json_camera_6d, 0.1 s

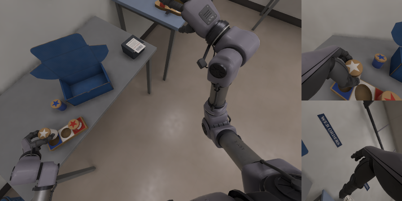R 73 -273 413, -45 -52 72, -56 -46 -69, 96, tips 15 -12 123, 26 105 124, 5 106 125, -16 106 122, -40 102 103. L -524 169 650, 11 -28 95, 98 17 -6, 47, tips 15 -16 124, 23 -78 125, 5 -78 125, -12 -43 56, -28 -40 51. Base. Camera 758, 0 -36 -93
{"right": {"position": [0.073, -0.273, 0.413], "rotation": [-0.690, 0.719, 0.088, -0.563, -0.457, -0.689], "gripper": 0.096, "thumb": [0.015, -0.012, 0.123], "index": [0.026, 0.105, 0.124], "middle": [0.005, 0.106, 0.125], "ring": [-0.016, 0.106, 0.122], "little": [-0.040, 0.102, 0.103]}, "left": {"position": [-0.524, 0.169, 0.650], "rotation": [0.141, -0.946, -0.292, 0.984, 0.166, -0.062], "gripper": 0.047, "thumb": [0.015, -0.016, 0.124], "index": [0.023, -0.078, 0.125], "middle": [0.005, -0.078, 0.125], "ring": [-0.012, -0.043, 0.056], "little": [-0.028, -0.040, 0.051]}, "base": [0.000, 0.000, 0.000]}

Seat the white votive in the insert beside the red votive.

{"right": {"position": [0.073, -0.274, 0.413], "rotation": [-0.690, 0.719, 0.088, -0.563, -0.456, -0.689], "gripper": 0.096, "thumb": [0.015, -0.012, 0.123], "index": [0.026, 0.105, 0.124], "middle": [0.005, 0.106, 0.125], "ring": [-0.016, 0.106, 0.122], "little": [-0.040, 0.102, 0.103]}, "left": {"position": [-0.482, 0.163, 0.653], "rotation": [0.223, -0.925, -0.307, 0.960, 0.263, -0.097], "gripper": 0.032, "thumb": [0.018, -0.041, 0.119], "index": [0.022, -0.066, 0.123], "middle": [0.005, -0.066, 0.122], "ring": [-0.012, -0.042, 0.056], "little": [-0.027, -0.040, 0.051]}, "base": [0.000, 0.000, 0.000]}
